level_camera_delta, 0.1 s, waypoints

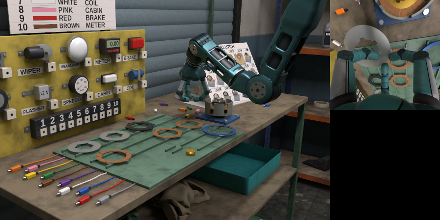R 101 326 1339, -3 99 13, 20 13 -97, 24, tips 0 -23 137, 16 9 136, -16 9 136. Base. Camera 414, 0 26 97, 100 -1 0

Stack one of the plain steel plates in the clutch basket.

R550486515500533500486t500504498i499497499m501497500 B500500500
